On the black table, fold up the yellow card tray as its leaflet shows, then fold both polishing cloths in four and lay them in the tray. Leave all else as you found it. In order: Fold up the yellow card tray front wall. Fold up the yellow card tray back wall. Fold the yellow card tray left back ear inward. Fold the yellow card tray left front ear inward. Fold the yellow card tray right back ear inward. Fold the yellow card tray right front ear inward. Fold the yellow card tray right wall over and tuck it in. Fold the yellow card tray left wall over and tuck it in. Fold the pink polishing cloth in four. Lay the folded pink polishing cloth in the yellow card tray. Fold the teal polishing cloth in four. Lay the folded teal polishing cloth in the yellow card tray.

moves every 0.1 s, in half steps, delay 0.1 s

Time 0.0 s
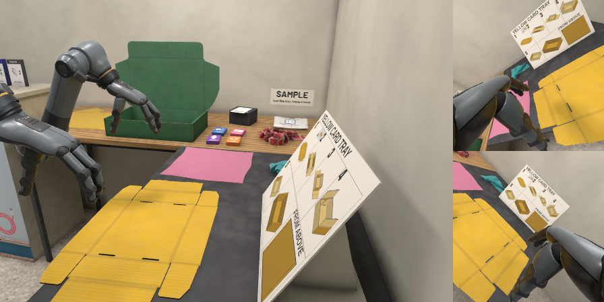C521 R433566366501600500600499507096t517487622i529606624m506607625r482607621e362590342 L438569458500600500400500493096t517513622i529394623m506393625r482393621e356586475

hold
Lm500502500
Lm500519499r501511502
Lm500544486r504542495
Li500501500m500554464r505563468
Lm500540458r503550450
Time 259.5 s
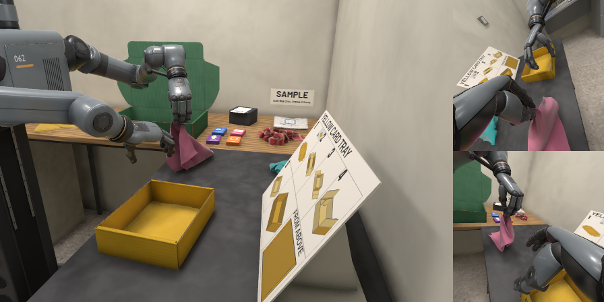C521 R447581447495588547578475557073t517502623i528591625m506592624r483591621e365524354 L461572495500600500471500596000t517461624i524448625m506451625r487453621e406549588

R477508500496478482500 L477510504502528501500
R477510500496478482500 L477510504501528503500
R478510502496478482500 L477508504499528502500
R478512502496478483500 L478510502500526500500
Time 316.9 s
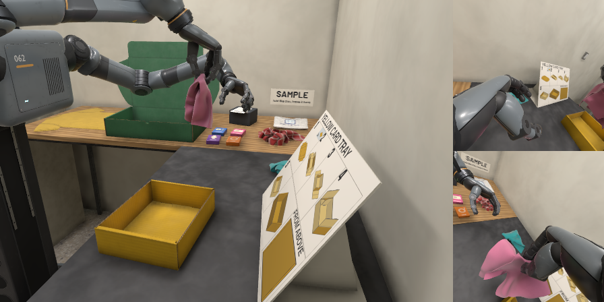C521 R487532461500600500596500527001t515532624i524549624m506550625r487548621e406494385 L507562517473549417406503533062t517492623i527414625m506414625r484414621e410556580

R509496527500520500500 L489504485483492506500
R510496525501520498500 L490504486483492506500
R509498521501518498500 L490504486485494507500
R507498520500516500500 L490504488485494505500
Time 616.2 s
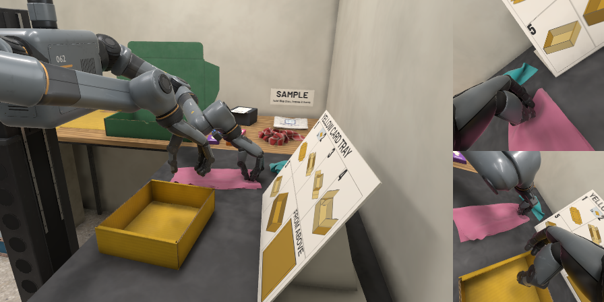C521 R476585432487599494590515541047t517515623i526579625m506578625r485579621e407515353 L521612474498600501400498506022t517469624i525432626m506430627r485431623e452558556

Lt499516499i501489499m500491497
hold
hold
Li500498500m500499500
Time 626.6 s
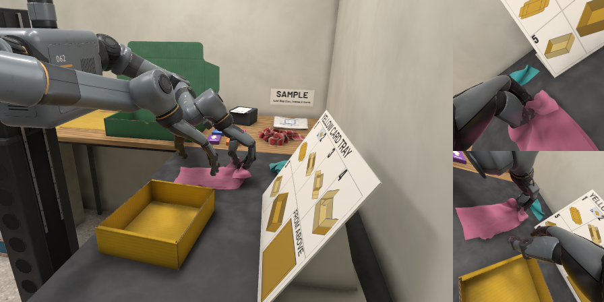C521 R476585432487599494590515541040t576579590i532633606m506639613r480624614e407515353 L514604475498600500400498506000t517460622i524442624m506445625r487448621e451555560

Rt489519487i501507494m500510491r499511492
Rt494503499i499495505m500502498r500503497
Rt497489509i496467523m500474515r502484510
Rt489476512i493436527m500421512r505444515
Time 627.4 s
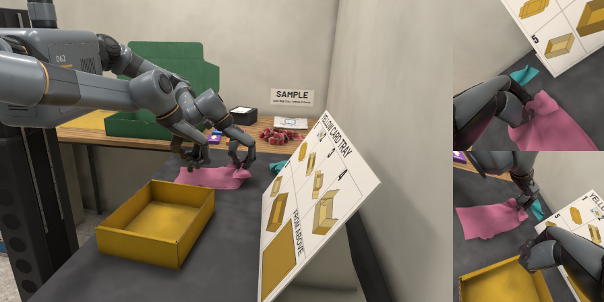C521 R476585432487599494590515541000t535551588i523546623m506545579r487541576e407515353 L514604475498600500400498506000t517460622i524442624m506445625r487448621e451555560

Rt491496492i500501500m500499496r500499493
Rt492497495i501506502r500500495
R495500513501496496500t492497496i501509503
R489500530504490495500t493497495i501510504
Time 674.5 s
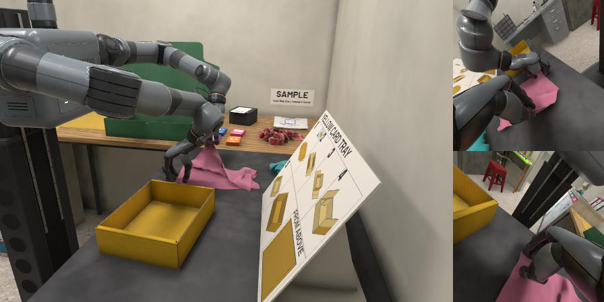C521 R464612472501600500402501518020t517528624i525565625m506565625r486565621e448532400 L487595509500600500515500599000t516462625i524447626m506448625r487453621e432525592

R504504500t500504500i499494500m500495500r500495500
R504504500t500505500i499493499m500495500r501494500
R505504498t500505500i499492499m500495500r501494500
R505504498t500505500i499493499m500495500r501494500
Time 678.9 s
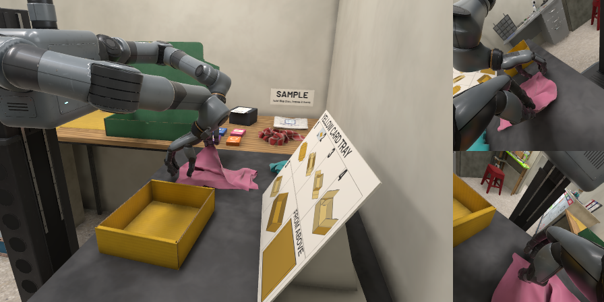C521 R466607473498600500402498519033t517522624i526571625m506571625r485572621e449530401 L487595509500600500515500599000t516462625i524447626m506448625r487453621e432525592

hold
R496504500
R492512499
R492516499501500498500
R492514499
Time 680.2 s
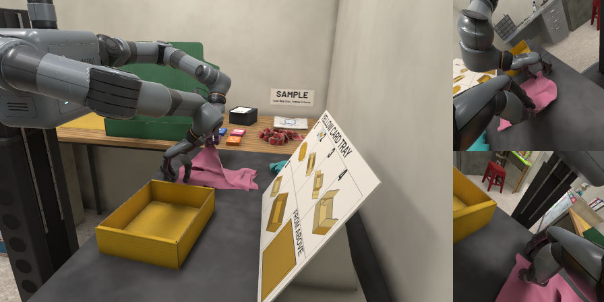C521 R463612472500600500402500519033t516521623i526571625m506571625r485572621e448533400 L487595509500600500515500599000t516462625i524447626m506448625r487453621e432525592

Rt501501500
hold
Rt501502500m500501500
R498506499
Rt501503500i500498500m500498500r500498500
R500506500t500505500i500496500m500495500r500496500
R503506499i500496500r500496500
R505506498t500506500i500495500m500495500r500496500
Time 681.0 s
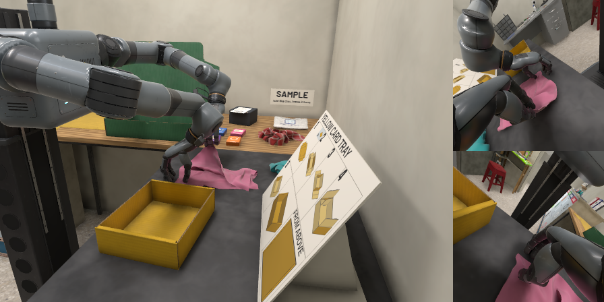C521 R463612472501600500402501519031t516521624i526569625m506568625r485569621e448533400 L487595509500600500515500599000t516462625i524447626m506448625r487453621e432525592

Rt500506500i500495500m500495500r500496500
R503506499i500495500m500495500r500496500
R503506499t501506500i499495500m500495500r500496500
R504506500t501506500i500495500m500495500r500496500
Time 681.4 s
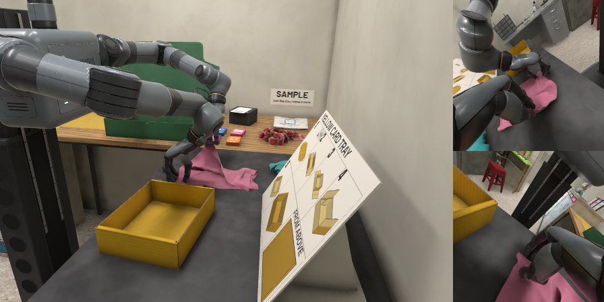C521 R464612472501600500402501519021t516526624i525563625m506562625r486564621e448533400 L487595509500600500515500599000t516462625i524447626m506448625r487453621e432525592

R504506500t501506500i499495500m500495500r500496500
R503506499t500507500i499494500m500495500r500496500e502494505
R503506499t500507500i499494500m500495500r500496500e502494505
R503506499t500507500i499494500m500495500r500496500e500502504
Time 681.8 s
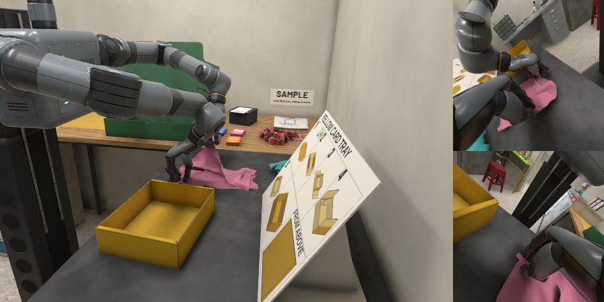C521 R465612472501600500402501519009t516530624i524557625m506556625r486559621e449532401 L487595509500600500515500599000t516462625i524447626m506448625r487453621e432525592

Rt500503499i499494499m500494499r500495500
R501508498500500500500i499493499m500494500r500495500
Rt500504499i500496499m500497500r500495500
Rt501512497i500496498m500499498r501493500
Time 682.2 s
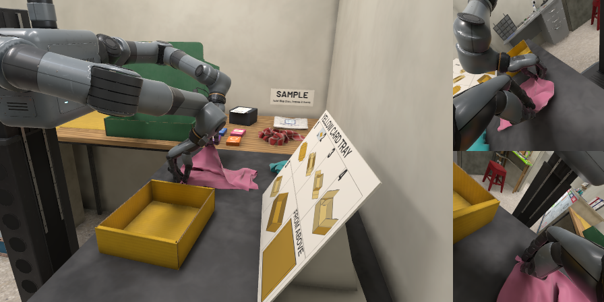C521 R465612472501600500402501519002t517532624i524551625m506551625r487554621e448532401 L487595509500600500515500599000t516462625i524447626m506448625r487453621e432525592

Rt502519495i499494497m500498497
Rt502523492i499491496m500495497
hold
R498506499
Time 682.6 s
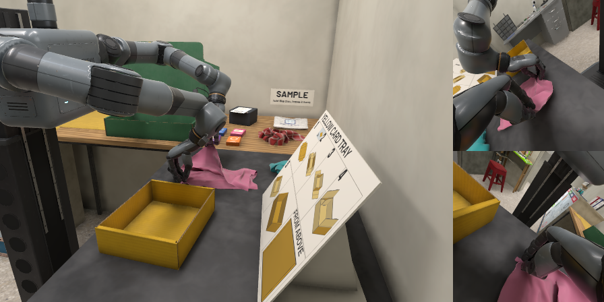C521 R465612472501600500402501519000t517536624i524550624m506553625r487547621e448532401 L487595509500600500515500599000t516462625i524447626m506448625r487453621e432525592

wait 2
R500502500
R500498500
R502492501499502502500
R502484501499504502500
R502480501502506501500
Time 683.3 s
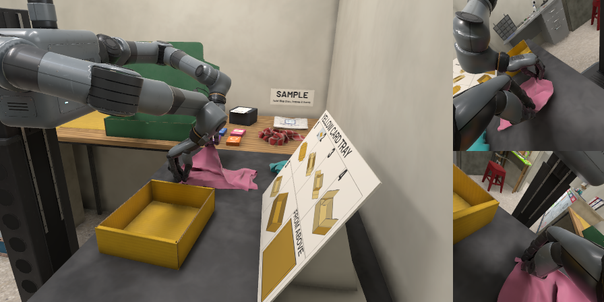C521 R465610472500600499402500520000t517536624i524550624m506552625r487547621e449531401 L487595509500600500515500599000t516462625i524447626m506448625r487453621e432525592

R502478501
R504478500500504500500
R504478501499504502500
R502482501499504502500
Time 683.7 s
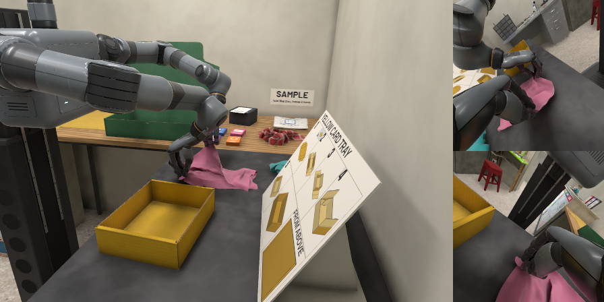C521 R466606472500600500403500523000t517536624i524550624m506552625r487547621e448529400 L487595509500600500515500599000t516462625i524447626m506448625r487453621e432525592

R502486501500504500500
R502492501
R500494500
hold
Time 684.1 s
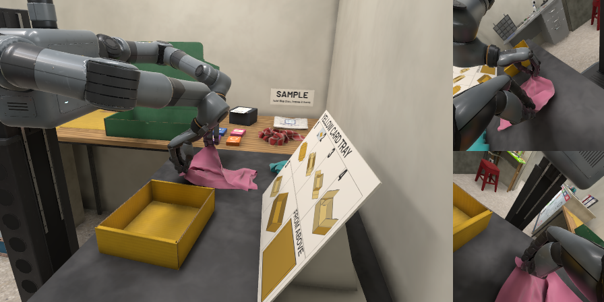C521 R466604472500600500403500525000t517536624i524550624m506552625r487547621e448529399 L487595509500600500515500599000t516462625i524447626m506448625r487453621e432525592

hold
hold
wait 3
R499488504500506500500 L506490502
R497476507500510500500 L509480505
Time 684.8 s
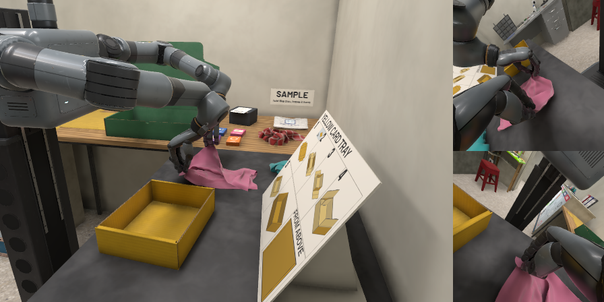C521 R466603472500600500403500525000t517536624i524550624m506552625r487547621e448528399 L487595509500600500515500599000t516462625i524447626m506448625r487453621e432525592

R496468509500512500500 L512474507
R496466511500514500500e499480491 L514474508
R497464514500516500500e499476491 L518470509
R497462514502516501500e498478489 L517468511
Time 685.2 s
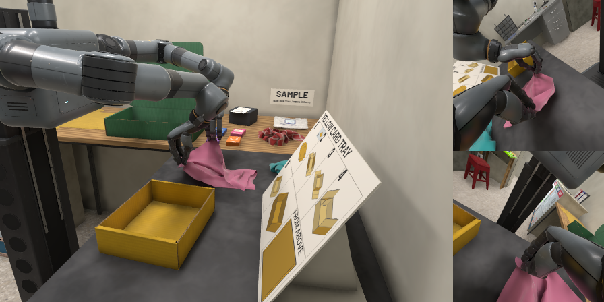C521 R466596475500600500407500536000t516536624i524550624m506552625r487547621e448524397 L491589510500600500515500599000t516462625i524447626m506448625r487453621e433523591

R496460516501518503500 L517468511
R497456518499520502500 L519466511e505486498
R497456520500520500500 L522464510
R496456522500520500500 L523464513
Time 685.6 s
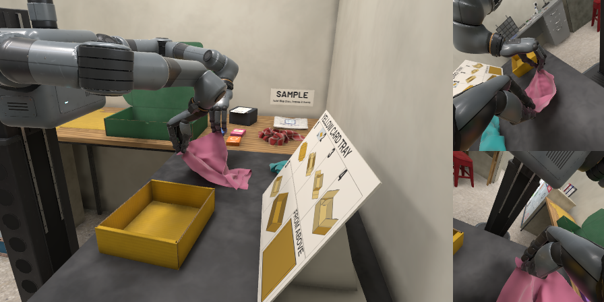C521 R465587479500600500413500549000t516536624i524550624m506552625r487547621e448519395 L495581513500600500515500599000t516462625i524447626m506448625r487453621e434520591

R497456525500522500500 L521462512
R501454526500522500500 L523462513
R501456526502524501500 L525462514
R500454528502526501500 L527462512
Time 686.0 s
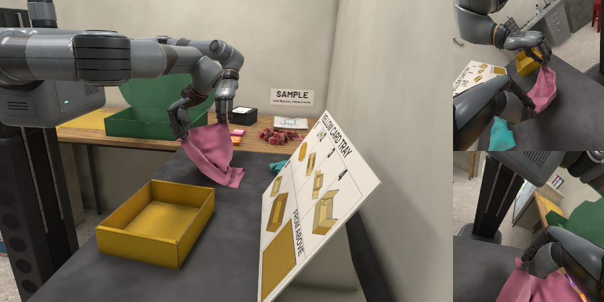C521 R465577484499600500422499563000t516536624i524550624m506552625r487547621e447515394 L500573516500600500515500599000t516462625i524447626m506448625r487453621e435519590

R501456532500526500500e497470501 L529462513
R501454537500526500500e501468509 L531462514e515492489
R502456539500528500500e500466511 L530462516
R503456542500528500500e501470513 L532460516
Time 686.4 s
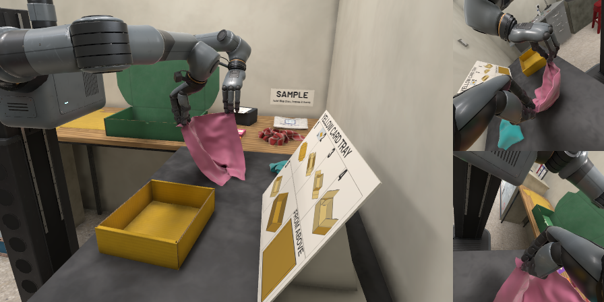C521 R465567492499600500437500577000t516536624i524550624m506552625r487547621e447509396 L506565519500600500515500599000t516462625i524447626m506448625r487453621e438518588

R503456544500528500500e501470515 L531462514
R504456546502530501500 L531462514501502498500
R506458547503530499500 L531464514
R506460547501528498500 L530464516
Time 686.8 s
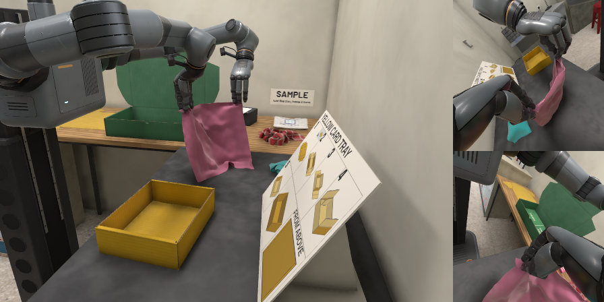C521 R466558501499600500455500589000t515536624i524550624m506552625r487547621e448502400 L513557522500600500516500599000t516462625i524447626m506448625r487453621e442517585

R506460547500526500500 L531466514
R506462547500526500500e497460531 L529468513
R508462548501526498500 L527468512500502500500
R508464546501524498500 L525468514
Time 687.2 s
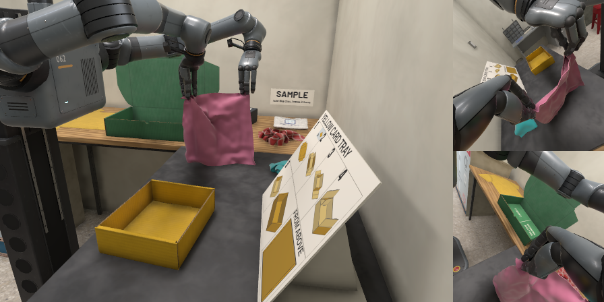C521 R467550512499600500473500596000t516536624i524549624m506552625r487547621e447494406 L520550525500600500517500599000t516462625i524447626m506448625r487453621e447516581

R508466546502522501500 L523468513
R509466544502522501500 L524470511
R509468544501522498500 L522472510
R507470543501520498500 L520474510
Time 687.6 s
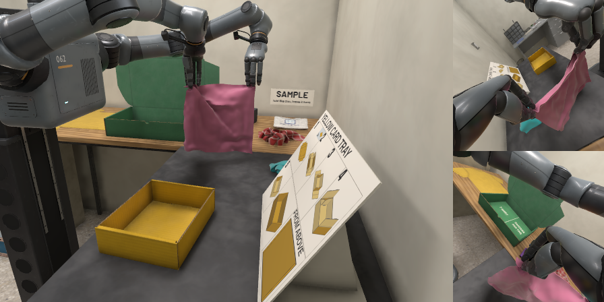C521 R469543521499600500490500599000t516536624i524549624m506552625r487547621e446489414 L525544527500600500517500599000t516462625i524447626m506448625r487453621e451514576

R507472543500518500500t503520493e490470539 L518474509
R508474541500518500500 L517476511500502500500
R506474541501516498500 L515476510
R507476539501514498500i499490496 L516478508
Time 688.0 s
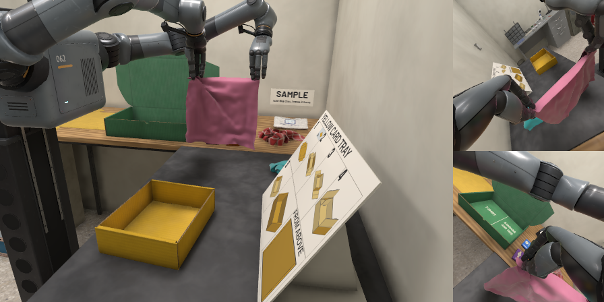C521 R471538530499600500503500600000t516537624i524550624m506552625r487547621e444483422 L528538530500600500518500598000t516462625i524447626m506448625r487453621e454512572

R507478537502514501500 L515480506
R506480534502514501500 L512482507
R507482533500512500500 L511484506
R505484532500510500500 L509484505
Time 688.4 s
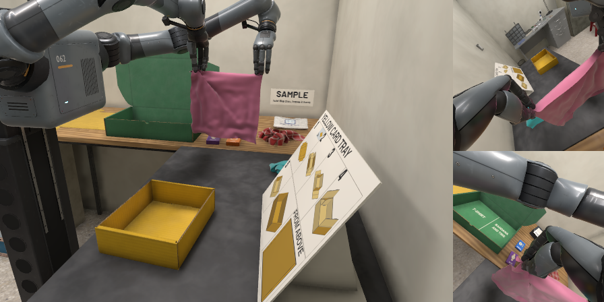C521 R473533538499600500513500599000t516537624i524550624m506552625r487547621e443481430 L531535531500600500518500598000t516462625i524447626m506448625r487453621e456510568

R504484529501510498500e486486531 L509486504
R504486523501508498500 L509490504
R501492513 L506492502
R500498504500502500500
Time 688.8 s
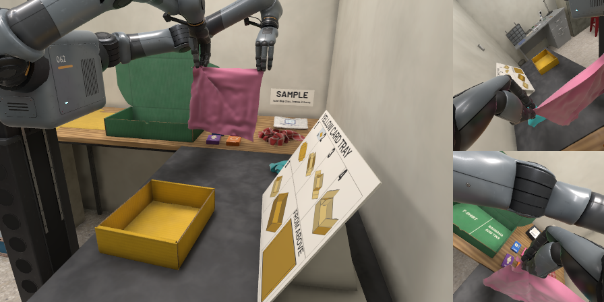C521 R474531543499600500518500598000t516537624i524550624m506552625r487547621e441480435 L533532532500600500518500598000t516462625i524447626m506449624r487453621e458509566

L501500498
hold
hold
hold
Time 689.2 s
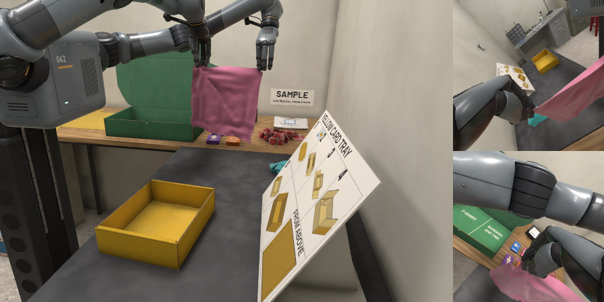C521 R474531543499600500518500598000t516537624i524550624m506552625r487547621e441480435 L533532532500600500518500598000t514459624i524448626m506450624r487453621e458509565

L498500499500502500500
hold
hold
hold
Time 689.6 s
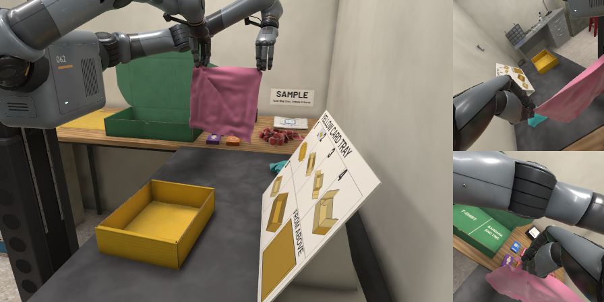C521 R474531543499600500518500598000t516537624i524550624m506552625r487547621e441480435 L533532532500600500519500598000t514459624i524448626m506450624r487453621e458509565

hold
hold
hold
hold
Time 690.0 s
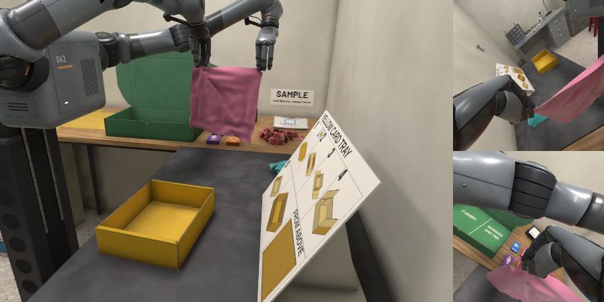C521 R474531543499600500518500598000t516537624i524550624m506552625r487547621e441480435 L533532532500600500519500598000t514459624i524448626m506450624r487453621e458509565

hold
hold
hold
hold
hold
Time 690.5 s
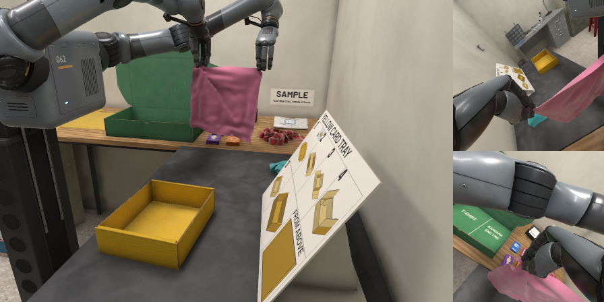C521 R474531543499600500518500598000t516537624i524550624m506552625r487547621e441480435 L533532532500600500519500598000t514459624i524448626m506450624r487453621e458509565

hold
hold
R499508497 L500508500
R499518497 L503518499
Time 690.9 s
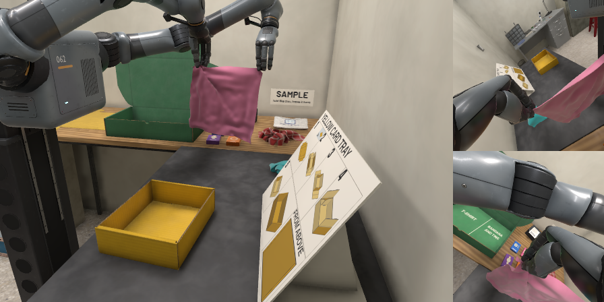C521 R474531543499600500518500598000t516537624i524550624m506552625r487547621e441480435 L533532532500600500519500598000t514459624i524448626m506450624r487453621e458509566

R499526497 L503526499
R498528499 L501528496e497506507
R499528497 L500528496
R497528497 L500528496
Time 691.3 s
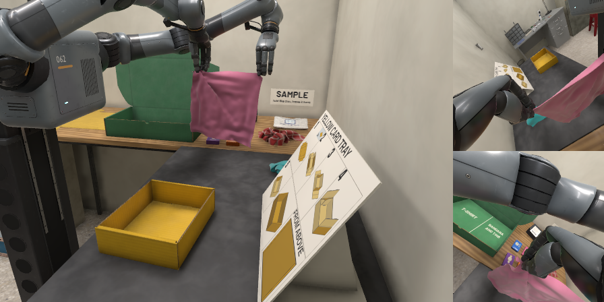C521 R474536543499600500518500598000t516537624i524550624m506552625r487547621e442481434 L533538531500600500519500598000t514459624i524448626m506450624r487453621e457511567

R498528493 L500528496
R499528491 L501528492
R497530486 L499528487
R496528482e499494485 L496528482
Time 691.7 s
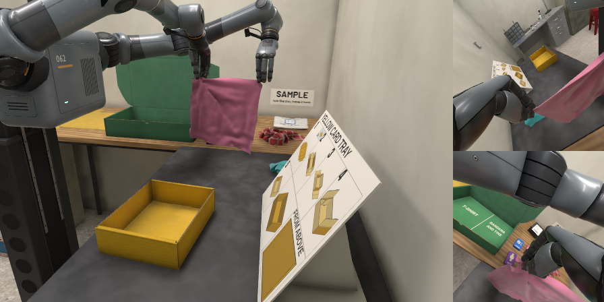C521 R473543541499600500518500598000t516537624i524550624m506552625r487547621e443482433 L533544530500600500519500598000t514459624i524448626m506450624r487453621e457514568

R495526474 L495526473
R492526469 L495526468
R492526465 L494526466
R492526465 L494526466
